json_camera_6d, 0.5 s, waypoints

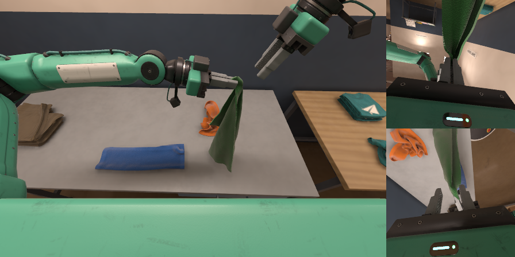R 174 -150 364, -40 54 74, -15 76 -63, 36. L 105 -124 390, 98 13 16, 1 -80 59, 3. Base. Head 0 54. Camera 1539, 0 -58 -82
{"right": {"position": [0.174, -0.150, 0.364], "rotation": [0.906, 0.362, 0.219, -0.150, 0.759, -0.634], "gripper": 0.036}, "left": {"position": [0.105, -0.124, 0.390], "rotation": [-0.208, 0.580, 0.787, 0.005, -0.804, 0.594], "gripper": 0.003}, "base": [0.000, 0.000, 0.000], "head": [0.000, 0.948]}

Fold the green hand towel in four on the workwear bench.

{"right": {"position": [0.267, -0.155, 0.348], "rotation": [0.796, 0.426, 0.430, -0.078, 0.777, -0.624], "gripper": 0.036}, "left": {"position": [0.106, -0.136, 0.373], "rotation": [-0.430, 0.621, 0.655, -0.056, -0.743, 0.667], "gripper": 0.000}, "base": [0.000, 0.000, 0.001], "head": [0.000, 0.948]}
